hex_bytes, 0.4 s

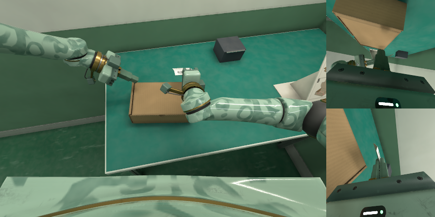R 82 431 394, -5 38 92, -2 -92 38, 0. L -109 448 383, 79 61 0, -1 1 100, 0. Base. Camera 593, 0 87 49, 100 0 0

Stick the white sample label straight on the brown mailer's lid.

BD06EC5447EF7B1821FFF800800800800800800FFB800800800
